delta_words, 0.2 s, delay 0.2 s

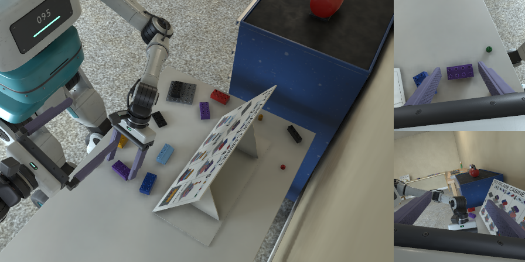R -216 697 498, 59 7 80, 73 37 -57, 128. L -195 1025 582, -32 87 -36, -75 0 66, 87. Base. Camera 1824, 3 82 57, 100 -4 0

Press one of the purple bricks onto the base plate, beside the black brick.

R right 0 L down 16 away 1 tipaway 0
